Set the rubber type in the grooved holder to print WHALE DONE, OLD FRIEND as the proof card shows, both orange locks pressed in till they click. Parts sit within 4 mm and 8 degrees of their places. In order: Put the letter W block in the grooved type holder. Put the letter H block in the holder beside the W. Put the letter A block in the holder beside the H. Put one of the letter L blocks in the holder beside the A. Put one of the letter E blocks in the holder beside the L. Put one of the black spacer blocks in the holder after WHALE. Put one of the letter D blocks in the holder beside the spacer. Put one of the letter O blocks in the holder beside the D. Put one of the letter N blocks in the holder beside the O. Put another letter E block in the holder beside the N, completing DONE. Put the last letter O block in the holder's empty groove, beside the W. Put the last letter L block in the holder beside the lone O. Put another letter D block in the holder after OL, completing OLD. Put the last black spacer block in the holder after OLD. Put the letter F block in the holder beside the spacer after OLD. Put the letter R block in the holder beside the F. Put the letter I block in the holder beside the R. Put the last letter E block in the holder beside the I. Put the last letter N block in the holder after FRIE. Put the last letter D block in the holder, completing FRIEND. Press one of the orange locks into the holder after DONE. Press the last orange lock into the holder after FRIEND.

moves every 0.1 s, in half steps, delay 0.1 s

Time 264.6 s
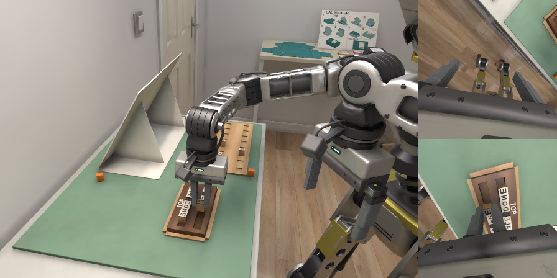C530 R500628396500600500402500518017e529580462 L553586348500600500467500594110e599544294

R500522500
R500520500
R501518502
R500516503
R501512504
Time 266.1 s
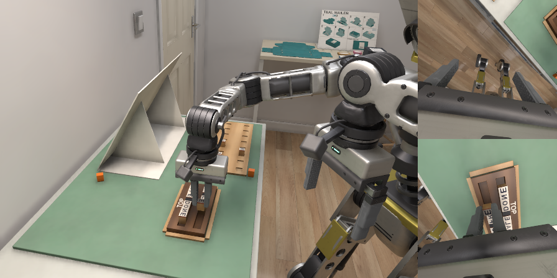C530 R500627396500600500402500518017e528579462 L553586348500600500467500594110e599544295

hold
R501508502
R501518502
R500524503
R500522500
R500520500
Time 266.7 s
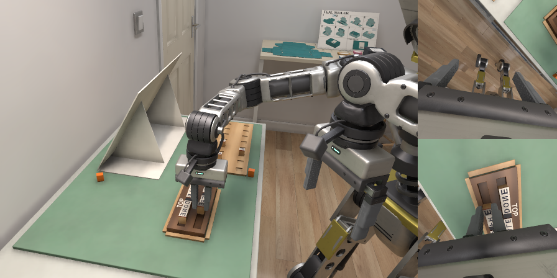C530 R500631397500600500402500518017e529581463 L553586348500600500467500594110e599544295

R500518500
R500516503
R500512503
R501510504
hold
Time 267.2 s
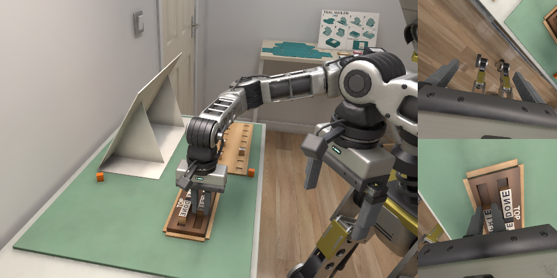C530 R500633397500600500402500518017e529582463 L553585348500600500467500594110e599544294

hold
R501494502
R500480500
R499466498
R499464498
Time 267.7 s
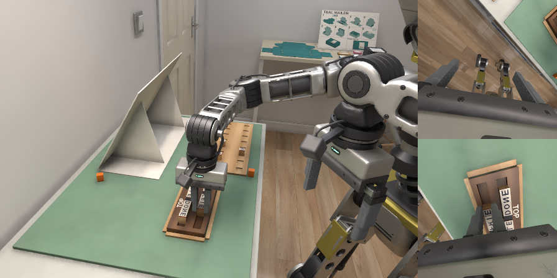C530 R500630397500600500402500518017e529580463 L553586348500600500467500594110e599544294

R500476500
hold
R500500500
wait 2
R500508500
R500516500
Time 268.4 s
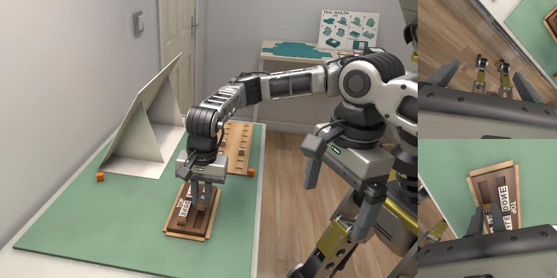C530 R500627397500600500402500518017e528579463 L553586348500600500467500594110e599544295

R500522500
R500522500
R500522500
R501518502
R501516502
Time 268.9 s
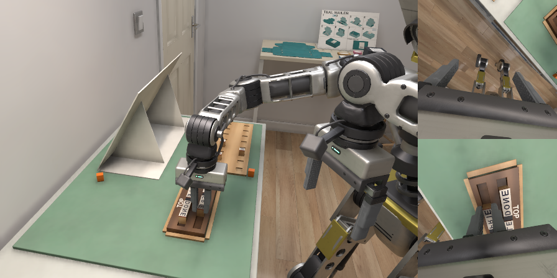C530 R500633397500600500402500518017e529582463 L553586348500600500467500594110e599544295

R500512503
hold
R500510503
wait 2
R500494503
R500480500
